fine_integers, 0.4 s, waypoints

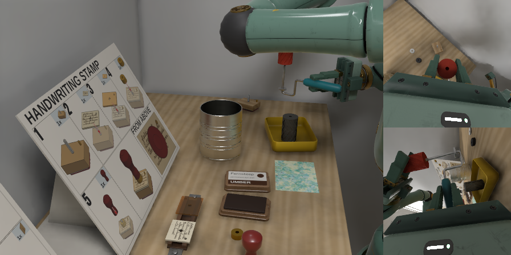R 347 -100 945, 64 77 0, 1 -1 -100, 21. L 444 -105 1029, 51 -34 -79, -60 -80 -4, 37. Base. Camera -19 1025 1361, 50 -75 -43, -83 -55 -1
34662,-10030,94536,-15032,5289,-5519,2070,44374,-10534,102901,26756,-9015,9265,3710,0,0,0

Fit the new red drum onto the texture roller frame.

34679,-10054,94558,-15008,5309,-5540,6,44343,-10529,98765,26768,-9025,9252,2746,3,-7,0
